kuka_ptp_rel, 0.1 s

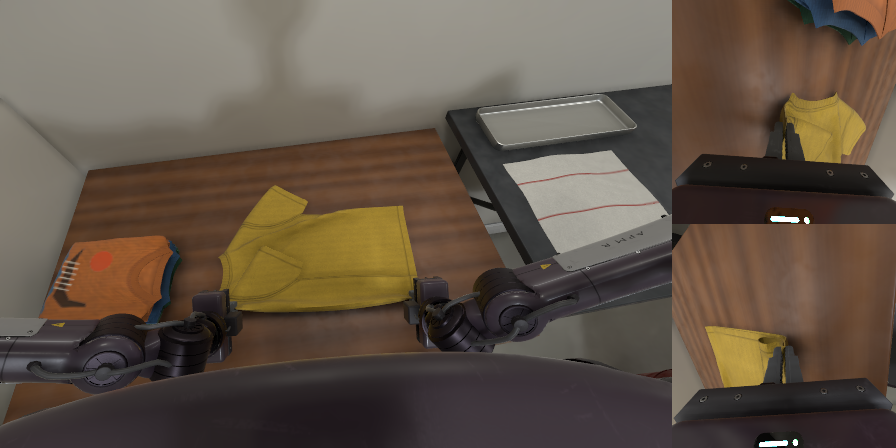R joints 88 56 -146 140 -16 -69 43, 306 -184 26, 53 -1 -85, -85 1 -53, 4. L joints 82 66 -143 140 1 -65 18, 314 191 25, 52 -1 -85, 85 -2 52, 4. Torso joints 736. Base. Camera 123 -5 632, 52 -4 -85, -8 -100 0

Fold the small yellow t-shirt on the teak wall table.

R: PTP_REL {A1 -0.90, A2 0.89, A3 0.02, A4 -0.11, A5 2.74, A6 0.03, A7 -3.29}
R: GRIP(6.0)
L: PTP_REL {A1 -0.11, A2 -0.06, A3 0.03, A4 -0.09, A5 0.11, A6 0.05, A7 -0.05}
L: GRIP(0.0)
